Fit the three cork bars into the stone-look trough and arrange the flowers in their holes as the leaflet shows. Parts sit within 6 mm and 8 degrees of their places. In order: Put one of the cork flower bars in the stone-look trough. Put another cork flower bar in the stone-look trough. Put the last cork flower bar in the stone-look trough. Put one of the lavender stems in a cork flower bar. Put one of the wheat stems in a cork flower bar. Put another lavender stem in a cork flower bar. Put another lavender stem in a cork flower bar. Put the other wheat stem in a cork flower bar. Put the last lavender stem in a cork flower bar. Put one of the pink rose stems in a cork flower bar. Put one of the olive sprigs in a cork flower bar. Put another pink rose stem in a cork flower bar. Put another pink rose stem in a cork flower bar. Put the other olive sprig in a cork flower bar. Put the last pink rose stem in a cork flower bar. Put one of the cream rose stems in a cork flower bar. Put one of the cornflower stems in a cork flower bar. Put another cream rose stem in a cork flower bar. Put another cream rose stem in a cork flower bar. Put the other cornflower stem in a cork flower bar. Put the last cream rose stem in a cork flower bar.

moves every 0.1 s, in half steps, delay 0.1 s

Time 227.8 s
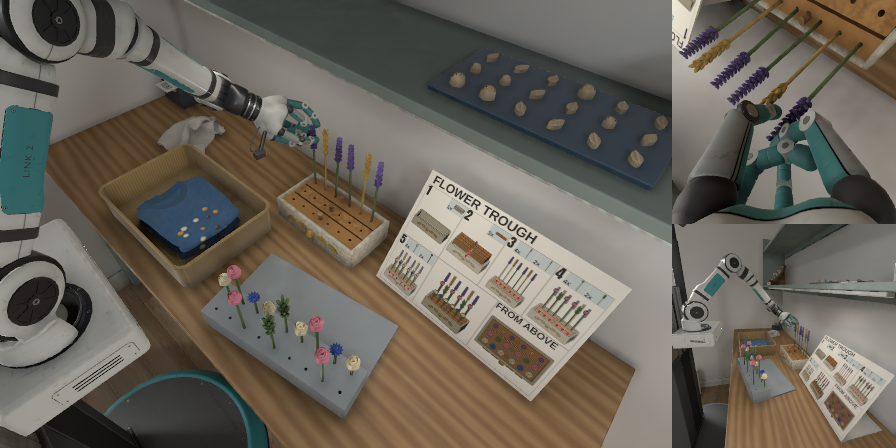C549 R489653454584553513486498599033t500481648i489503616m516522646r484522646l521507590e410552374

Rt500495500m503503500
Rt500495500m502503501r498503501
hold
Rt500500499r499501500
R496498497
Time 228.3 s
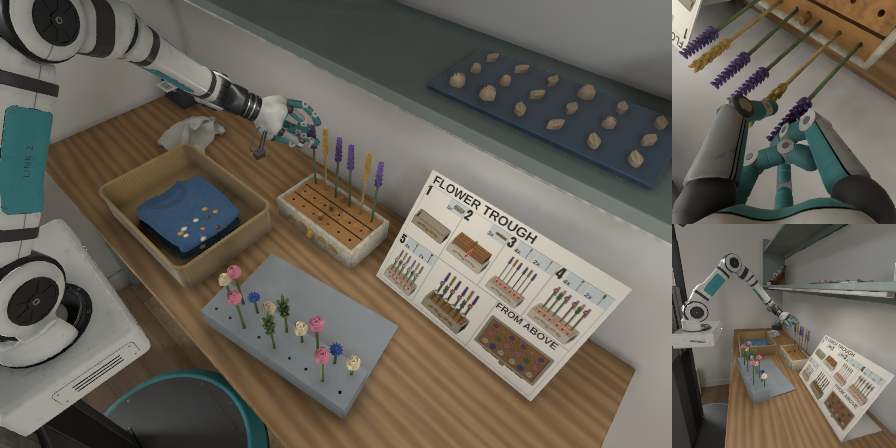C549 R489653454584553513486498599044t500474648i489503616m519526647r481526647l521507590e410552374

R485496494
R471496492
R463496491
R459496488
R456496482
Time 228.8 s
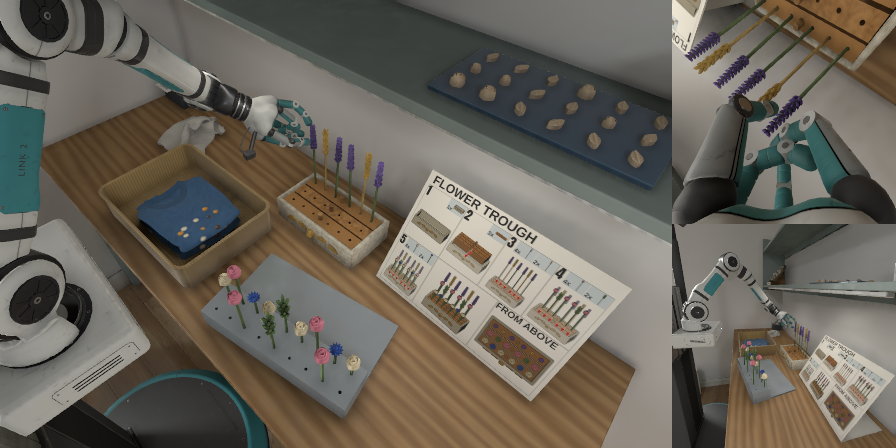C549 R482653453584553513486498599043t500476647i489503616m519526647r481526647l521507590e407551373

R454496469
R452496453500500500500
R456498443
R467500451
R481500465
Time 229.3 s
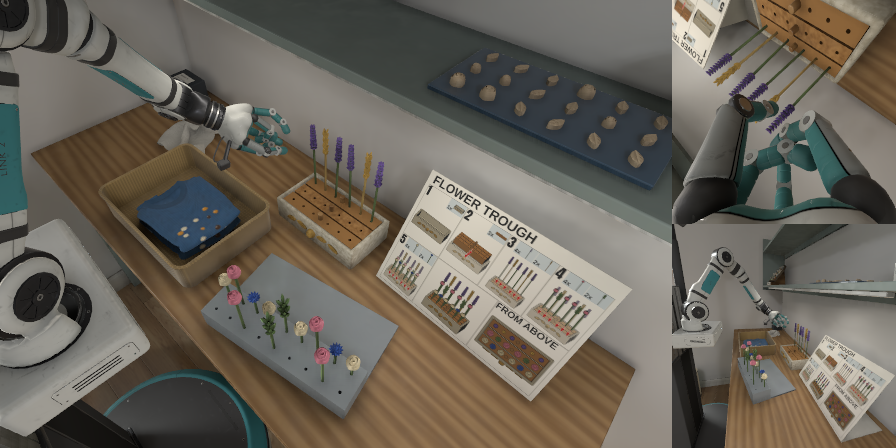C549 R469653442584553514485498599043t500476647i489503616m519526647r481526647l521507590e400545366

R490500482
R497498493
hold
hold
R501498496 B499500500
B492500500
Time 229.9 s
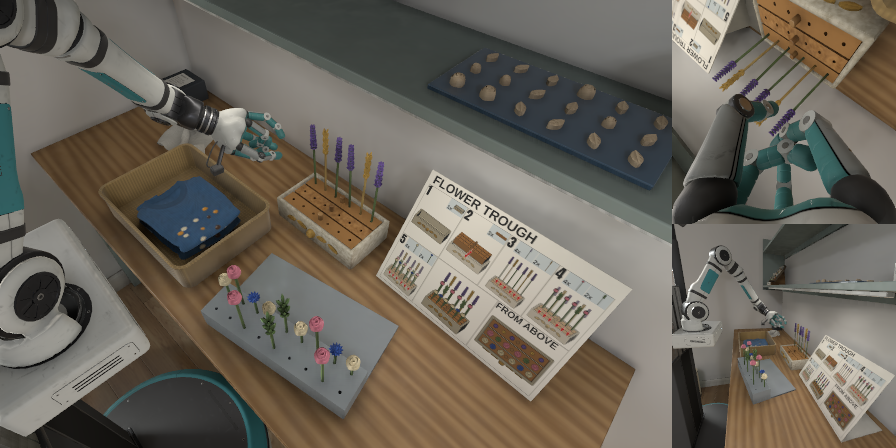C549 R468653440584553513486498599043t500476647i489503616m519526647r481526647l521507590e400544364

B480499500
B465497500
B453497500
B445497500
B442496499
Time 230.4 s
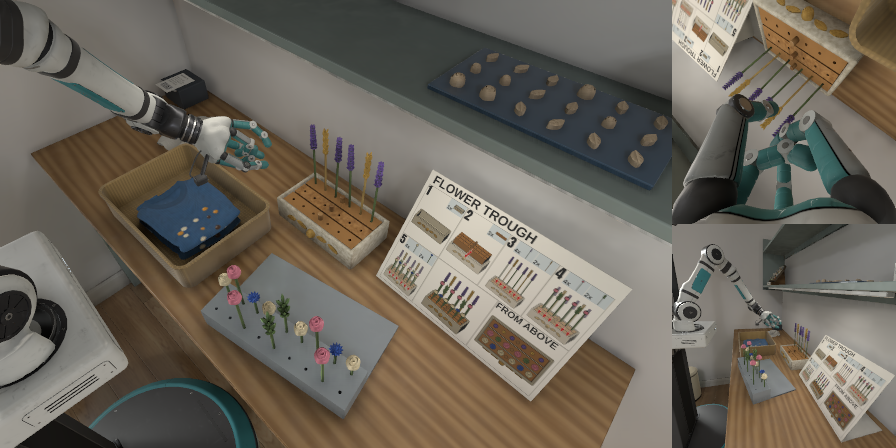C549 R459653429584553513486498599043t500476647i489503616m519526647r481526647l521507590e390544353

B443496499
B447497500
B455497500
B467498500
B480499500
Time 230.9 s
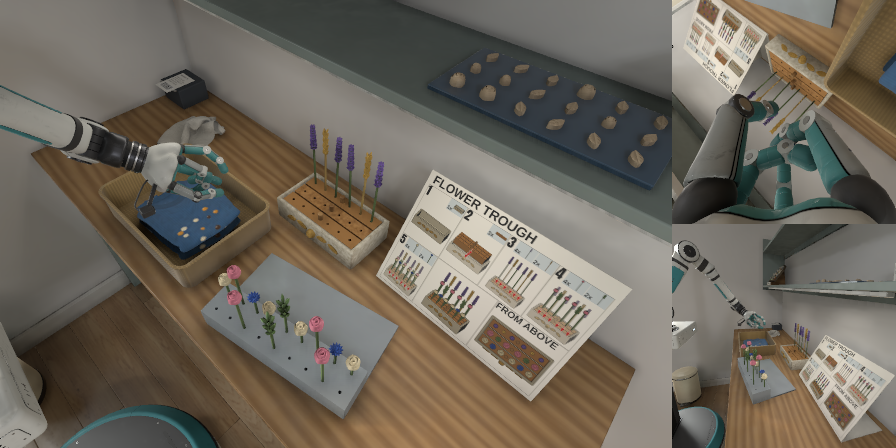C549 R437652405584553513486498599043t500476647i489503616m519526647r481526647l521507590e368544329

hold
hold
hold
hold
hold
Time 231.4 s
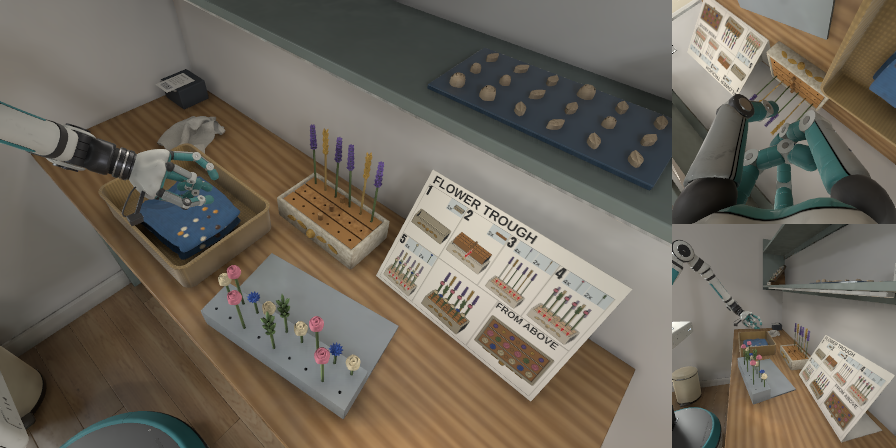C549 R436653403584553513486498599043t500476647i489503616m519526647r481526647l521507590e367544328

hold
hold
hold
R516498484502498498500
R535496467505496497500
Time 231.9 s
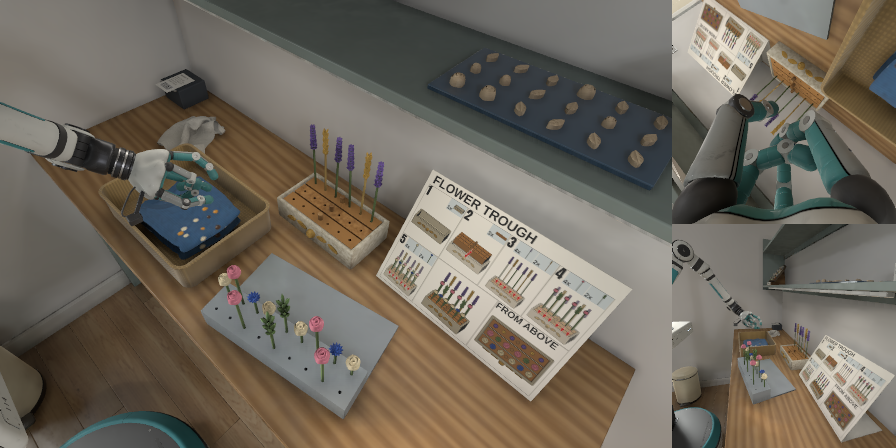C549 R436653403584553513486498599043t500476647i489503616m519526647r481526647l521507590e367544327

R551494451505492493500
R563494442505490491500
R565496439507490493500
R564496436507490493500
R561494440505490493500
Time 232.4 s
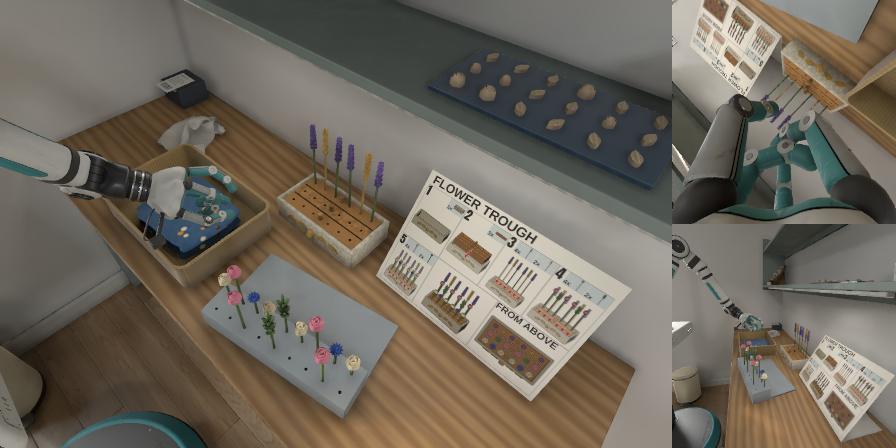C549 R451652389585547523477494597043t500476647i489503616m519526647r481526647l521507590e373540318

R557494441505492493500
R555496443505492493500
R551496443503490494500
R549496442503490494500
R546496444503490494500
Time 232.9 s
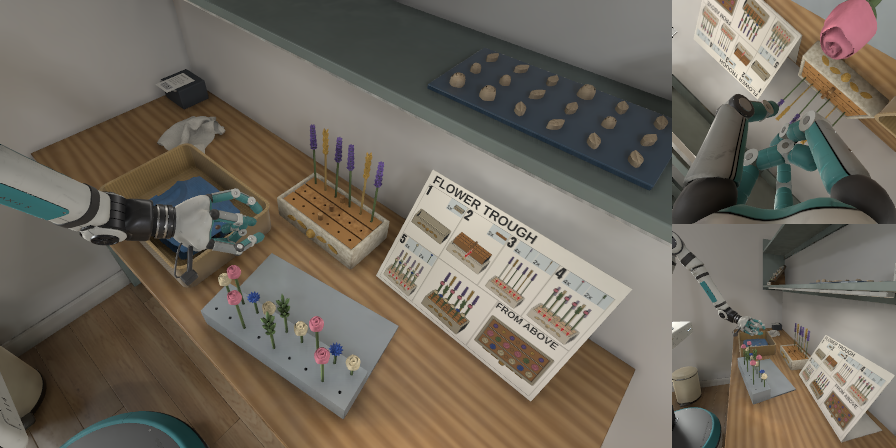C549 R466651375586541532469492595043t500476647i489503616m519526647r481526647l521507590e378539312

R544496446503490494500
R542496445503490494500
R540498443503490494500
R538498443501488496500
R535498442501488496500
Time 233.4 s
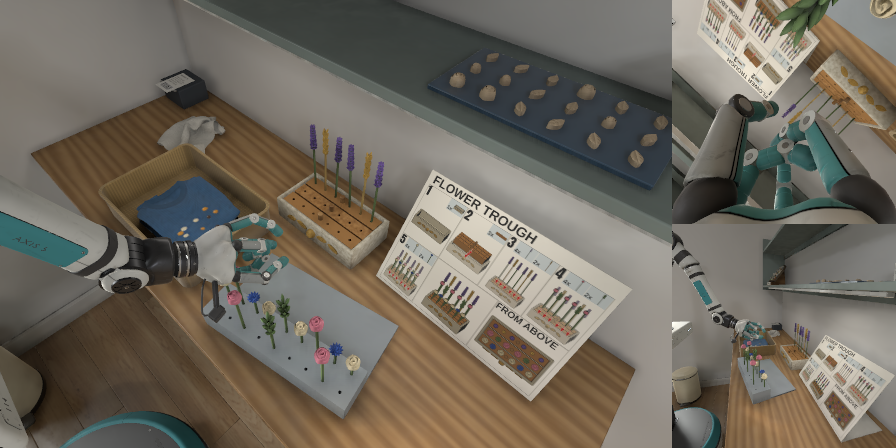C549 R479650359584535542458491591043t500476647i489503616m519526647r481526647l521507590e386539304

R531498442501488496500
R527498441501488496500
R525500441501486496500
R523500441500486498500
R519502440500486500500
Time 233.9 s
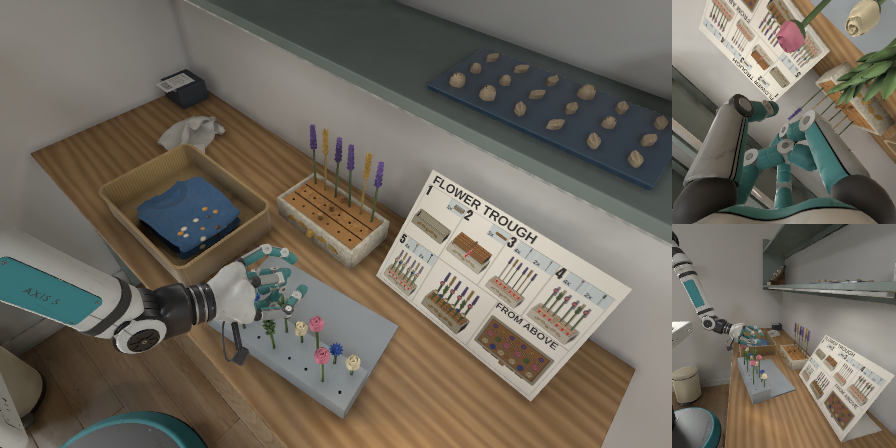C549 R487651343579533552447492585043t500476647i489503616m519526647r481526647l521507590e392540295

R515504439498484498500
R513506437496482497500
R513508437496482499500
R509510439494482501500
R507514438494480501500
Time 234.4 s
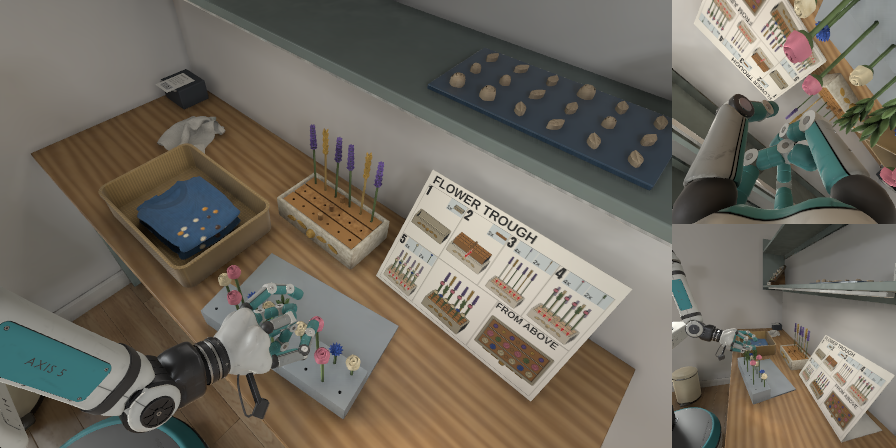C549 R491652326570534563434495575043t500476647i489503616m519526647r481526647l521507590e398543285

R503516438494478501500
R501520437492478503500
R501524437489476505500
R498528441487474504500
R499532447487472504500
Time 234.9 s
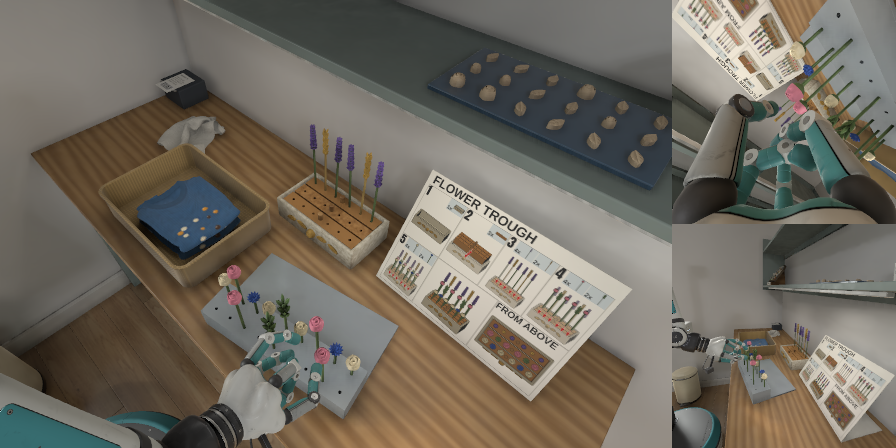C549 R491659309554541574420498559043t500476647i489503616m519526647r481526647l521507590e405548274

R503532466487474504500
R506528487489480505500
R510520512493488503500
R514514528496494501500
R513510534
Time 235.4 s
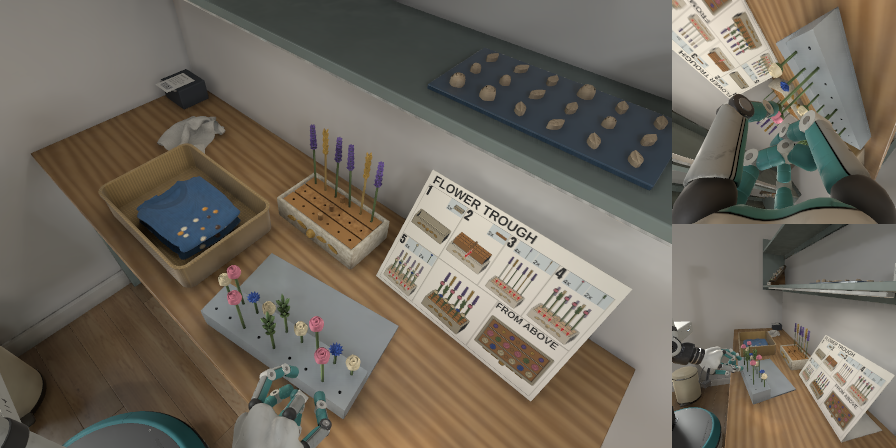C549 R493666304538549578410500544043t500476647i489503616m519526647r481526647l521507590e411553270

R512504530
R506500517500500500500
hold
hold
hold
hold
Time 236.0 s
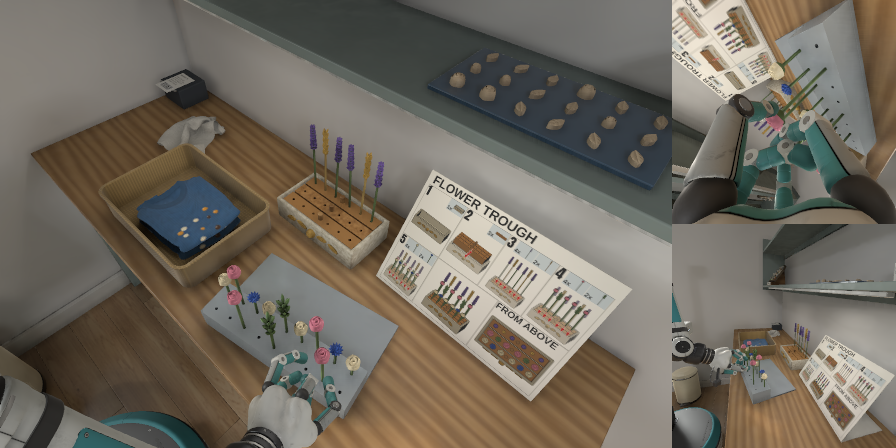C549 R495668310537550578410500543043t500476647i489503616m519526647r481526647l521507590e414554273

hold
R498498502
R495498503
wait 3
R503498510
R507498519
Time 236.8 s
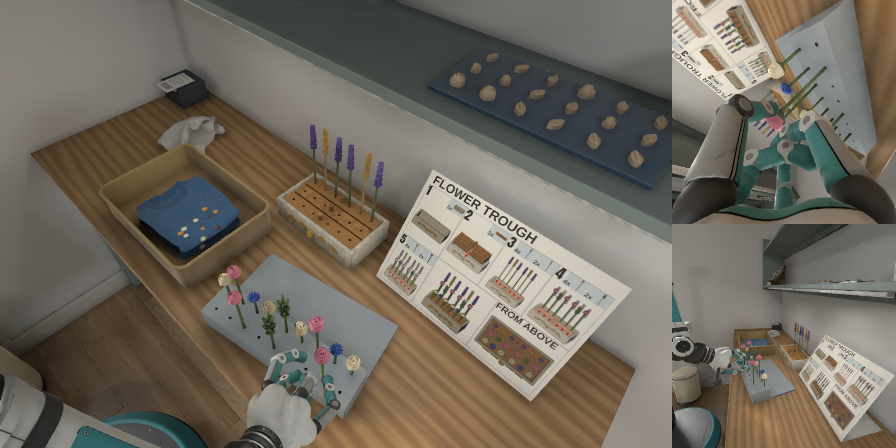C549 R495668310537550578410500543043t500476647i489503616m519526647r481526647l521507590e414554273

R509498523
R509498523
R507498521
R506498517
R504498513
